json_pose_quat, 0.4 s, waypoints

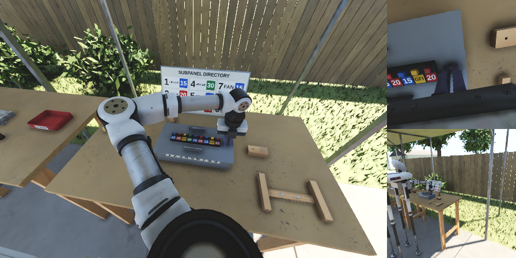R 668 -64 90, 0 0 -100, 7 -100 0, 7. Base. Head 10 46. Camera 250 14 584, 69 12 -72, 18 -98 0
{"arm": {"position": [0.668, -0.064, 0.090], "rotation": [0.001, 0.999, 0.036, 0.002], "gripper": 0.007}, "base": [0.000, 0.000, 0.000], "head": [0.180, 0.799]}

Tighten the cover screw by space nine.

{"arm": {"position": [0.667, -0.063, 0.091], "rotation": [-0.002, 0.895, -0.446, 0.001], "gripper": 0.000}}
